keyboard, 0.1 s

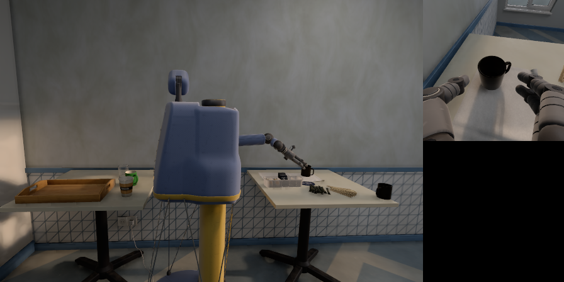R 743 461 1907, 78 61 15, 18 1 -98, 99, tips 0 -62 176, 15 60 178, -15 60 178. Camera 566, 0 15 99, 100 -2 0

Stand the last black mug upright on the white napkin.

> f1 w1
